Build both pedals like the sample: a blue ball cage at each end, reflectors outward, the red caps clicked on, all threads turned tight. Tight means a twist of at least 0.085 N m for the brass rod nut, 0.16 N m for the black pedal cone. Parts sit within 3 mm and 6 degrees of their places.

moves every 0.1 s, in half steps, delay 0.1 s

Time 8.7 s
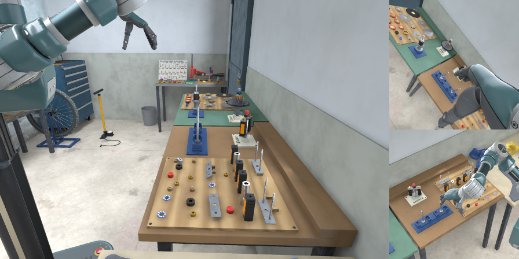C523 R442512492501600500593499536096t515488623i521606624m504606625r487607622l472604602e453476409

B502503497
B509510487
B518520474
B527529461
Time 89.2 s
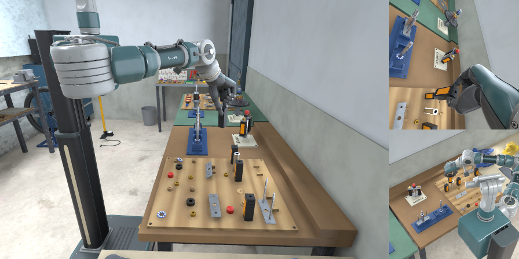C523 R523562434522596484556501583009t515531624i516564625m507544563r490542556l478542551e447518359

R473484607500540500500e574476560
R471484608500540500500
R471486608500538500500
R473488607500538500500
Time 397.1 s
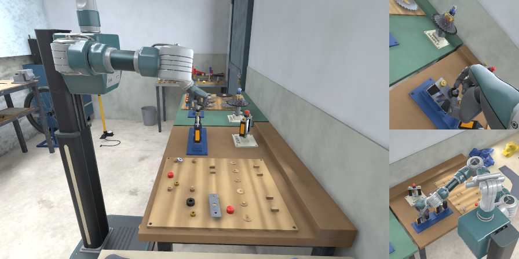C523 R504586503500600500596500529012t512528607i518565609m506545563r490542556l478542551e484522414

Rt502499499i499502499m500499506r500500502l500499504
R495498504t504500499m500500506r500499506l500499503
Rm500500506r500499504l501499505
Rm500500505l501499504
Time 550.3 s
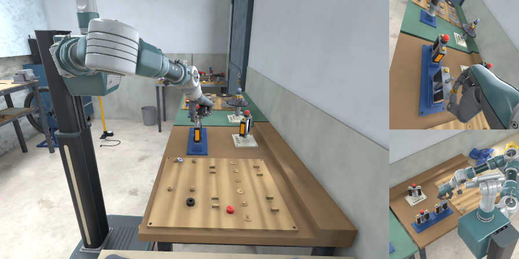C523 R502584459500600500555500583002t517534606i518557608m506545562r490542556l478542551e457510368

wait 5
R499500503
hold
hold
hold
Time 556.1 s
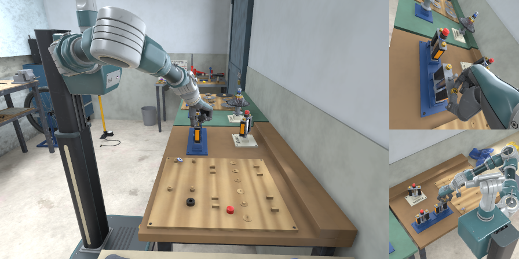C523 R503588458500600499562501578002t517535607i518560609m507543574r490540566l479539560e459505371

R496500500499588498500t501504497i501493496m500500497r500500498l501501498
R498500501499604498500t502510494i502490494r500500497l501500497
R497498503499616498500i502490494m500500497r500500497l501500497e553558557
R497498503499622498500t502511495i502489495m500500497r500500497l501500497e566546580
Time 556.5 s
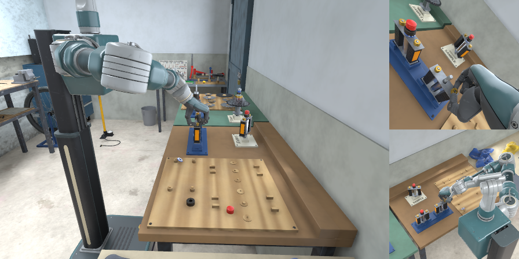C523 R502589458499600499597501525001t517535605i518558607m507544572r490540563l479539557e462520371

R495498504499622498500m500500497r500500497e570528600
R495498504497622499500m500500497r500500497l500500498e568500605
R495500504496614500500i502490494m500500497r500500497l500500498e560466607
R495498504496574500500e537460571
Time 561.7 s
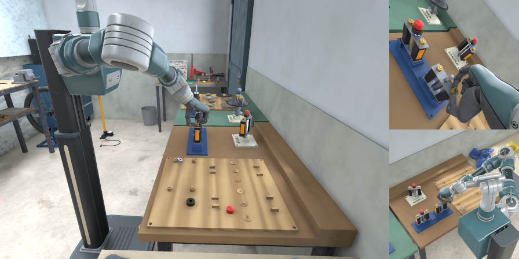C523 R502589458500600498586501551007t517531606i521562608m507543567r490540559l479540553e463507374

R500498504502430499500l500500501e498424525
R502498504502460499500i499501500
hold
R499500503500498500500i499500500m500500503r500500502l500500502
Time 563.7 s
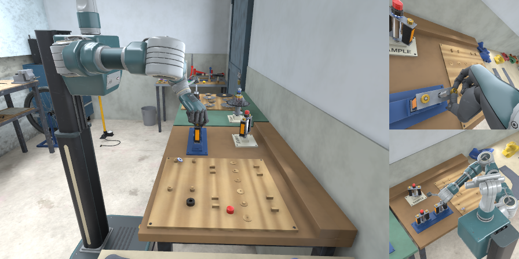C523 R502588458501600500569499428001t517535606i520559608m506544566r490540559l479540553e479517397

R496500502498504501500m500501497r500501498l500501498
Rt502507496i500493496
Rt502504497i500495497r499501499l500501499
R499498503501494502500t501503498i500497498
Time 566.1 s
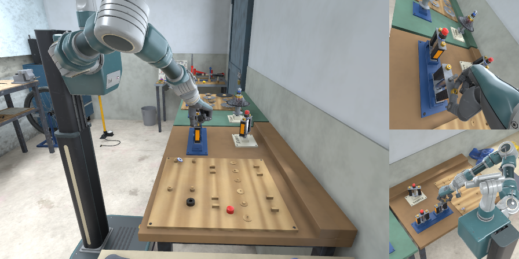C523 R502588459500600499565501576002t517534607i518559609m506543574r490540565l479539559e461497375

R497500499499584498500t501506496i501494496m500500497r500501498l500500498
R498500501499600498500t502511493i502490493r500500497e537546532
R496498502499614498500t502510495m500500497r500500497l501500497
R496498502499620498500t501511495i502489494m500500497r500500497e566524580
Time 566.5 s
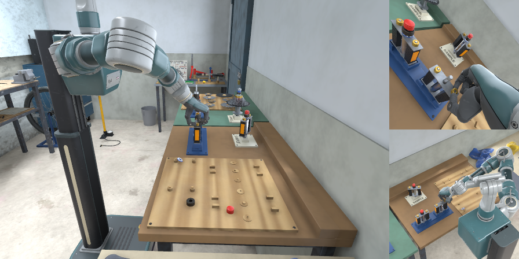C523 R502589458500600499598500522001t518535605i519558608m506544571r490540563l479539558e464509375

R495498503499622498500m500500497r500500497l501501498
R495498504499622498500m500500497r500500497l500500498e558532597
R495498503498612501500m500500497r500500497l500500498e544522585
R495498503498570501500
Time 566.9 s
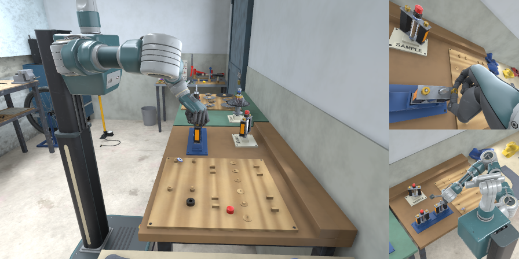C523 R502588458501600500580499441001t517535606i519557608m506544568r490540560l479540555e477515393

Rm500500497r500501498l500501498
hold
hold
Rm500501498r499501499l500501499
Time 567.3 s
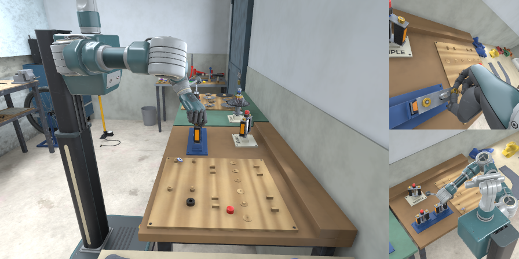C523 R501588458501600499567499425001t517535606i519557608m506544564r491541558l479540552e480517400

R499498503498498501500t502508497i501492496m500501499
R499498503500484500500t500502499i500497499m500500501r501500500
R498498501500462500500t500499500i500501500r501499501l500499501e488482475
R500500500501428502500t500498500i500501500
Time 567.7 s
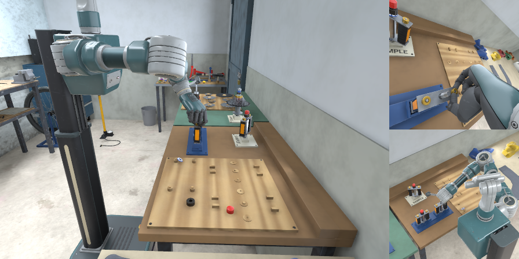C523 R502588458501600499572499431002t517534606i518558608m506544564r491541557l478541552e480516399

R501500502501402502500t500498500i500502500e459470426
R501498502500388500500t500497500i500502500e446466412
R499498503500384500500i500502500
R499500503500382500500i500502499e433474417
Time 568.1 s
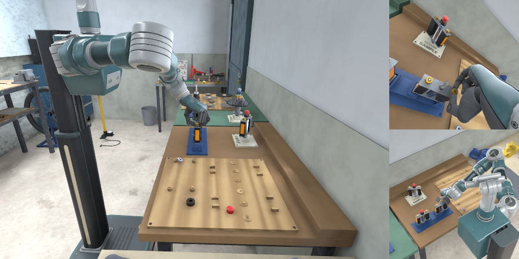C523 R502588458500600498600500493006t517531606i518561608m506544565r491540558l478540553e473510386

R499500503502386499500t500501500i500502499m500499504r499499502l501499502
R502498504503400501500t500501500m500499506l501499504e459458464
R501498506503414501500
R501498506502428499500m500500504r500500502l500500503e498426525
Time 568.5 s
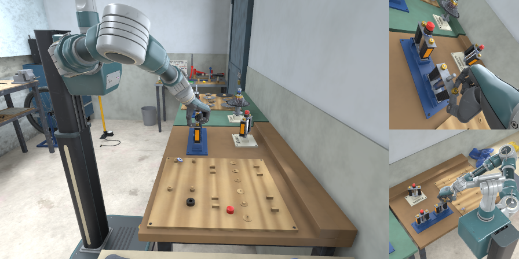C523 R502588458500600498577501564007t517531606i518563607m506543569r490539560l479539555e462503374

R502498504502458499500m500501503r500500502
Ri499500500m500501503r500501504l500500502
R498500501500498500500r500501504
Rm500500501l500500502
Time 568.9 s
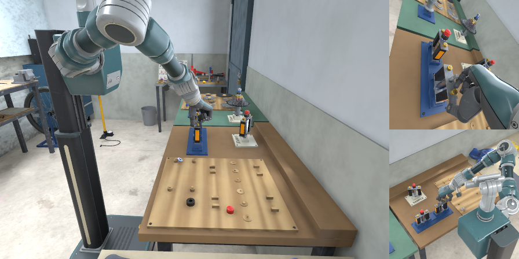C523 R502588459500600499558500581007t517531606i518563607m506544573r490540563l478539558e462493378

hold
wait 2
R497500503
R495500504
hold
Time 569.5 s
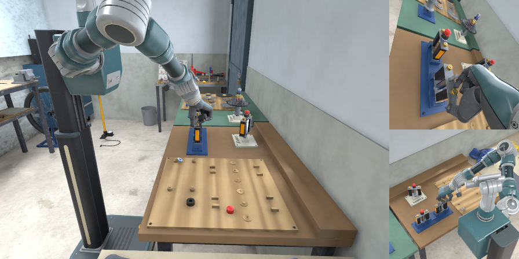C523 R503588459501600499558500581007t517531606i518563607m506544574r490540566l478539560e462493378

hold
Rm500500501
R499498503500506500500t501505500i501495500
R498498501500516500500e493530479
R496500500500540500500t500499500i500495500
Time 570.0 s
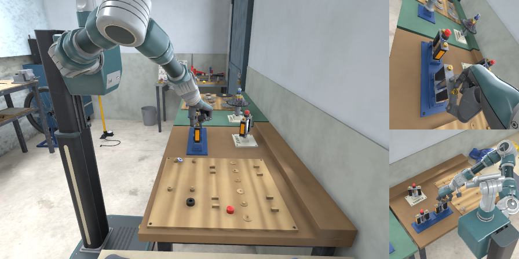C523 R502588459501600499559501581005t517532606i518562608m506543574r490540566l478539560e462494377

R496502500500564500500t500498500i499500500
R498500501500582500500t501503498i501497498m500500499r500500499l501500499
R498498501500598500500t501509496i501492496m500500497r500500497l501500497e534542526
R496498502499614498500t501511494i502489494
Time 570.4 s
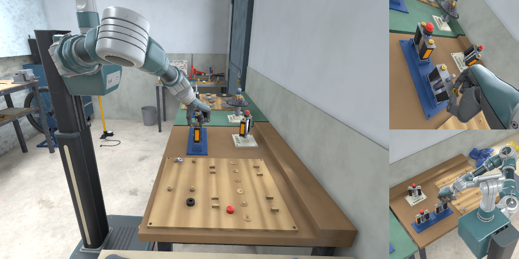C523 R502589458500600499586501551004t517533606i518559608m506544574r490540565l478539559e462506373

R497498503499622498500t501510495m500500497r500500497l501500497e567528584
R495500504499622498500t502511495i502489495m500500497r500500497
R495500503498622501500m500500497l501500498e558532597
R493500503498614501500m500500497r500500497l500500498e546524591
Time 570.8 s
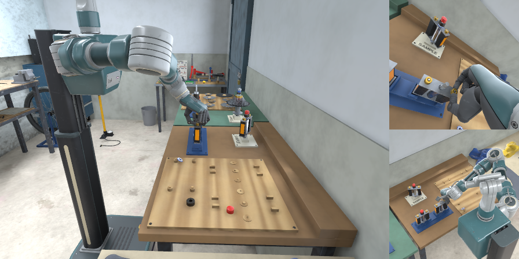C523 R502588458501600500596499471002t517534606i518558607m507544570r490540561l479539556e474513388

R495500504496574502500m500500497l500500498e529506562
R495500504498530501500
Rt502511494i502489494m500500497r500501498l500501498
hold
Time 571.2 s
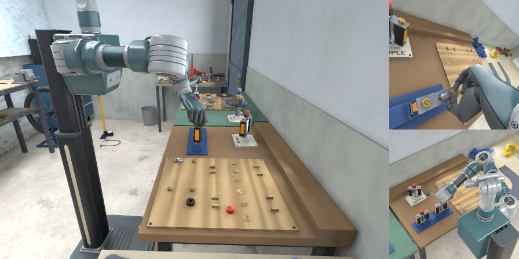C523 R502588458501600499566499425002t517534606i518558608m507544567r491540559l479539553e480516400

hold
R499500503499484503500t502509495i502492495m500501499
R498500501499464503500t500503499i500497499m500501500
R500500500500432500500t500499500i500501500m500500501e476476447
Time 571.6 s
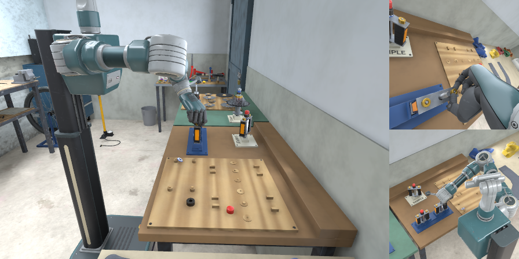C523 R502588458501600499569499428002t517534606i518558608m507544564r491541557l479540552e480515400

R500500500500402500500t500498500
R501500502500388500500t500498501i500502500e446470408
R501500502500384500500t500497501i500502500
R501498502500384500500t500498500e434472418
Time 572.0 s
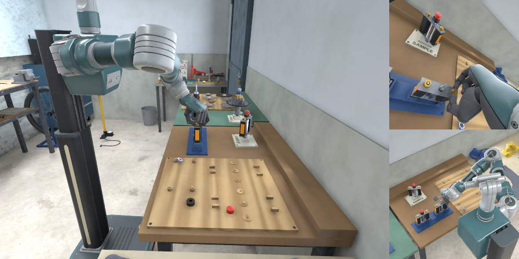C523 R502588458500600499598500481005t517532607i518560608m507544565r491541557l479540552e473510387

R499498503502386499500t500500499i500502500m500500501r500500502l500500502
R500498504503398501500m500499502e456458463
R500500504503412501500
R501498506502426499500m500500502r500499502l500499501e498424525
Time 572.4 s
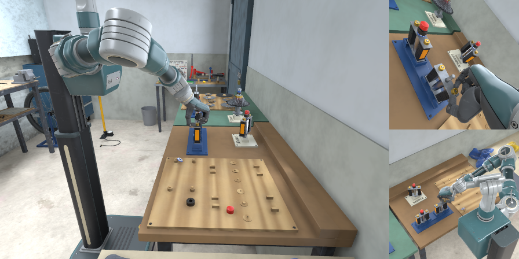C523 R502589458500600498582501557007t517531607i518562608m507544566r491541559l479540553e462504374

R502498504502456499500m500500503r500500502l500500502
R503496501502484499500m500500503r500500502l500500502
R498500501m500500504r499500503l500500502
R498500501500500500500
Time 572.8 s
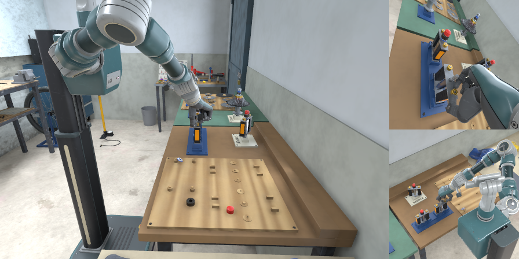C523 R502588459500600500558500581007t517531606i518562608m507543569r491540561l478540555e462493378

Rt500503500i500497500m500500504r500500504l501499504
R497500503497506499500t500505500i500494500r500500503
R495500503498516501500e493540475
R493502503500544500500t500499500i500499499e488590455
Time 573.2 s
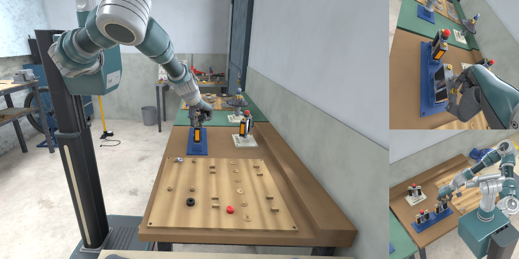C523 R503588459501600499559500581003t517533607i518560609m507543574r490540565l479539559e462493377

R496502500500572500500t501503498i501496497m500501499r500500499l500500499e492618459
R499500498499592498500t502508495i502492495m500500497r500500497l500500497
R498498501499608498500t501511494i502489494m500500497
R497498503499618498500t501510495m500500497r500500497l501500497e561538569
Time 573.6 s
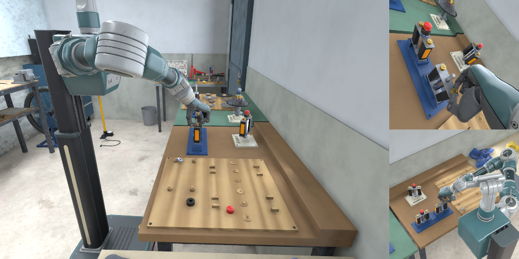C523 R502589458500600499588501547002t518534606i519559608m507544573r490540565l479539558e461512372

R495498504499622498500t501510495i502488494m500500497r500500497e571526586
R495498503499622498500m500500497l501501498e568518601
R495498504498624501500m500500497r500500497l500501498e561512604
R493500503498604501500t501511494m500500497l500500498
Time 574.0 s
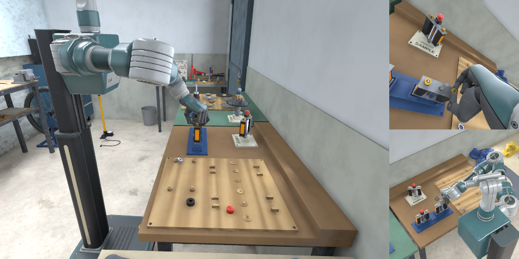C523 R502588458501600500594499465001t518535606i518558608m507543569r490540561l479539555e474518388

R495498504497560499500m500500497r500501497l500500498
hold
Rm500500497l500501498
Rm500501498r500501498
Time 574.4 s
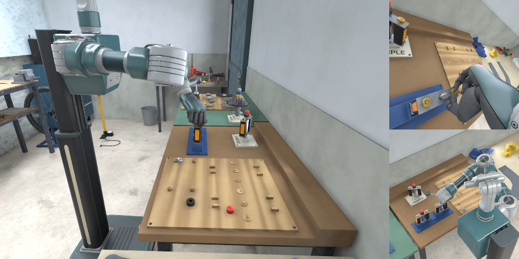C523 R502588458501600499566498425001t518535606i518558608m507543565r490541558l479540553e480521399

hold
hold
Rm500501499r499502499l500501499
R499496503
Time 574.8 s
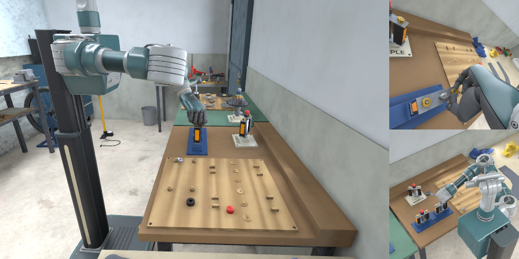C523 R501588458501600499566498425002t518535606i518558608m507544563r490541556l478541551e480521399

hold
hold
hold
R496498502500486500500t500507496i501493496
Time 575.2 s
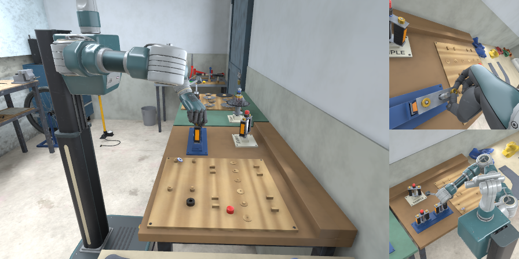C523 R502588458501600499567498425002t518535606i518558608m507545562r490543556l478542550e480521399

R498498501500464500500t500501499i500499499e492446484
R500498500501430502500t500499500i500501500
R500498500501404502500t500498500i500502500e461450430
R500500500500388500500t500497501i500502500
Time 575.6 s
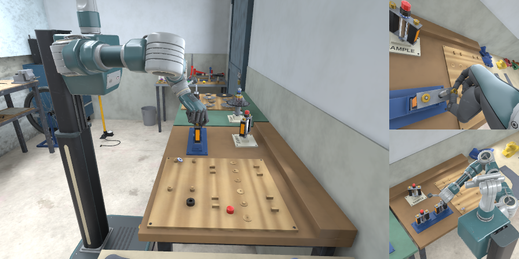C523 R502588458501600499583499445004t518534606i518559609m507545562r490543556l478542550e478513395

R500498500500384500500t500497501i500502499e436478409
R499498503500382500500t500498500e432476415
R500498504502386499500t500501499i500501500
R500500504503400501500t500501499e457462460
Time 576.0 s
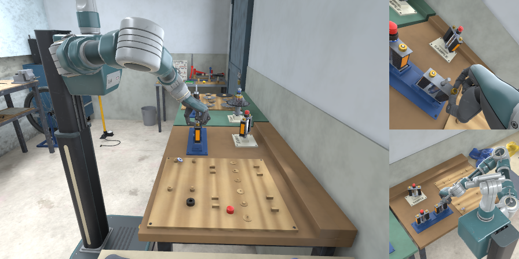C523 R502588458500600498598500522008t518530607i518562608m507545562r490543556l478542550e466508378

R500500504503414501500
R501498506502426499500
R502498504502452499500i500501500m500499503r500499502l500499501e502446523
Rm500499506r501496503l501498505
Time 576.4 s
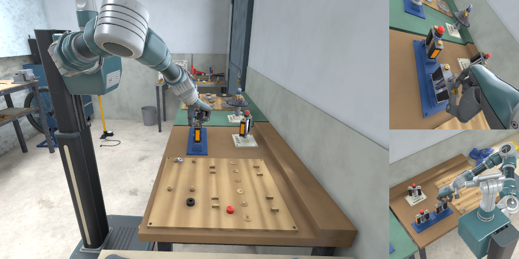C523 R502588459500600499565501576007t518531606i518562608m507545562r490543556l478542550e461498375

Rr500499505l500499504
Rm499500506r500499504l501498504
Rm499500506r500501505l501499504
Rl501500504
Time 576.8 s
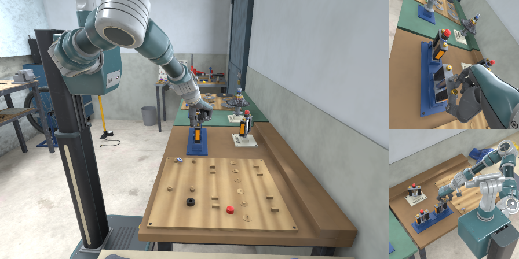C523 R502588458500600499558500581007t518531606i518563608m507544569r490541560l478540555e461494376

Rm500500502r500501503
Rm500500501r500500502
Rl500500501
Rr500499501
Rm500500501
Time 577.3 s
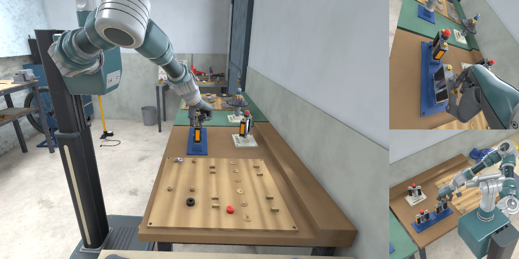C523 R502588458500600499558500581007t518531606i518563608m506544574r490541566l479539560e461494376

hold
R497502503500502500500t499505500i500494499
R497502503500508500500
R496502502500524500500t500504500i501495500
R496500500500550500500t500499499i500499499
R496500500499572498500t501503497i501495497m500500498r500500498l500500498
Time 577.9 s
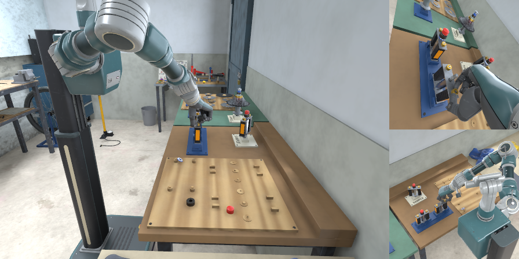C523 R502589459500600499564501577002t517534607i518559608m506544574r490540566l479539560e461498375

R498500501499588498500t502508495i502491494m500500497r500500497
R499498503499604498500t502510495i502489494m500500497l501500497e543544542
R496498502500618500500i502489494m500500497r500500497e561528569
R495498504500622500500t501510495m500500497r500500497l501501498
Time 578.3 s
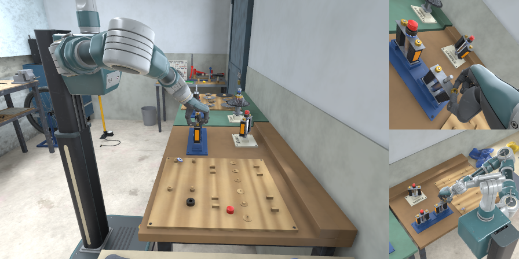C523 R502589458500600499596500527002t518535605i519559607m506544572r490540563l479539557e465510376

R495498504500622500500m500500497r500500497l501500498e564526596
R495500503498622501500m500500497r500500497l500500498
R495500503496602502500
R495500503496556502500i501489494m500500497r500501497l500500498
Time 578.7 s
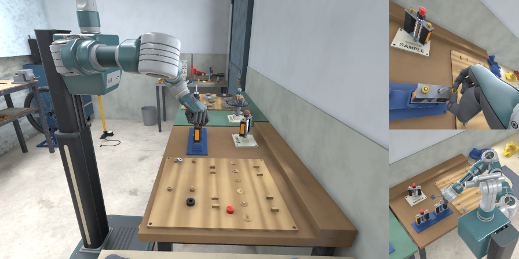C523 R502588458501600500583499444002t518535606i520558608m506544568r490540560l479540555e477516394

hold
Rt501510495m500500497l500501498
hold
Rm500501498r499501499
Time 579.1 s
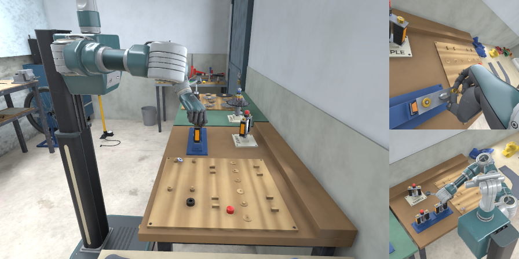C523 R501588458501600499566499425001t518535606i519558608m506544565r491541557l479540552e480519399

R497498503500494500500t501506498i501494497m500501500r500501500e500474500
R499498503500478500500t500501500i500499500m500500501r500500501
R499498503500452500500t500499500i500501500r500499500l500499501
R500500500501420502500t500498500i500502500e469476437
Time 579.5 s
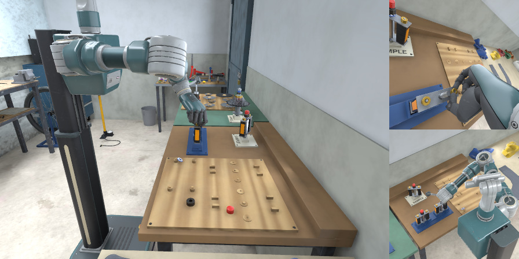C523 R502588458501600499571498430002t518535606i519559608m506545564r490542557l478541552e480516399

R500500500501396502500t500497501i500502500
R500500500500386500500i500502500e441470406
R501498502502384499500t500498499
R500498504502382499500t500500499e434470425
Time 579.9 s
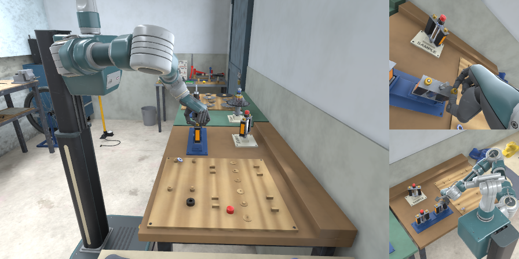C523 R502588458500600499599500489006t518532607i519561608m506544564r490541557l478540552e471510384

R500500504500390500500i500501499m500499503r500500502l501500502
R500500504500404500500m500499504r500500503e467454476
R500500504503416501500r500500503
R502498504502436499500m500500503l500500502e500432524
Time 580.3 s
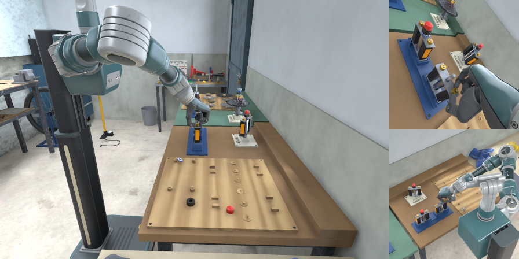C523 R502589458500600498579501562007t518531606i519562607m506543567r490541559l479540554e461503374

R503496503502468499500i499500501r500500502
Rm500500503r500499503l500500502
Rm500500504r500499503
Rm500500502r500500502l500500502
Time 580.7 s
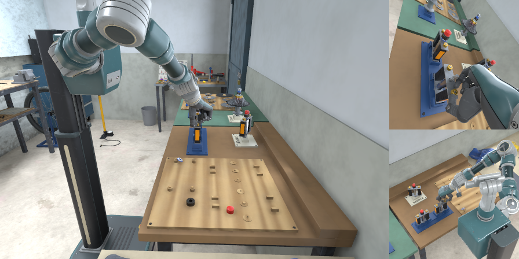C523 R502588459500600499558500582007t518532606i518563608m506543570r490540562l478540556e462494377

Rm500500502r500500502
Rt499502501i500497500m500501502r500500503l501500503
R497500503499504498500t500505501i501494500
R496500502499514498500t500504500
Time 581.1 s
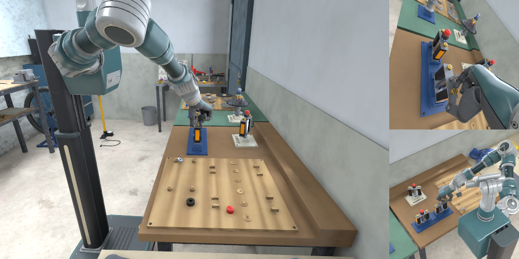C523 R502588459500600499558500581006t518532606i518562608m506543573r490540565l478539558e461494377

R496500500500538500500t500498500i501494500
R496500500500562500500t500502497i500496497r500500499l500500499
R498500501500580500500t501507496i501493495m500500497r500500497l500500497
R496500502500598500500t502512494i502490493e532546521
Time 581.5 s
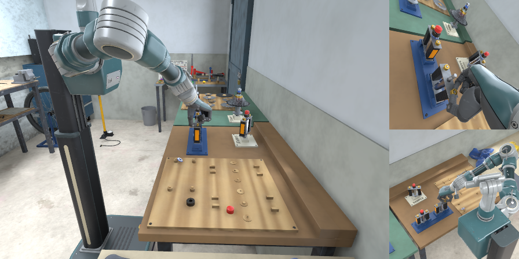C523 R502588458500600499576500565003t517533607i518558609m506544574r490540566l479539560e461503373

R496498502500612500500m500500497r500500497l501500497
R495498504499620498500t501512495i502489494m500500497r500500497e566532582
R495498504499622498500m500500497r500500497l500500498e568526594
R495500504498622501500m500500497r500500497l500500498
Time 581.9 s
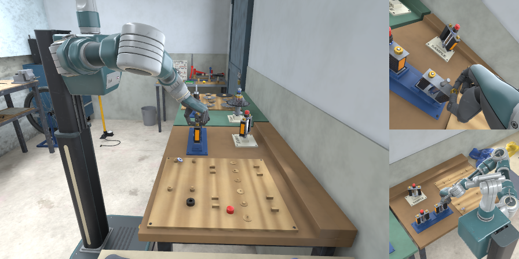C523 R502588458500600500600500494002t518534606i518558608m506544570r491540562l479540556e470512382

R495500503498618501500m500500497r500500497l500500498e548528590
R493500503498578501500
R495500504498532501500m500500497r499501498l500501498e512496532
R496500502
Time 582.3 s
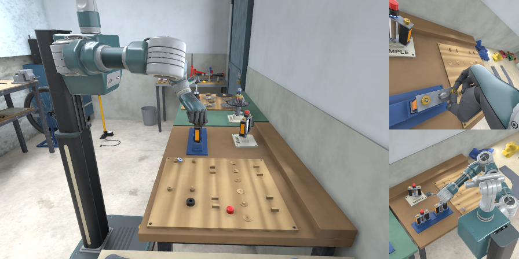C523 R502588458502600499569499427001t517535606i518558608m506544566r491540559l479540554e480517399

hold
Rt502511494i503488493m500501498r500501499l500501499
Rt501509495i502490494
R499498503500486500500t500503498i500496498m500500501
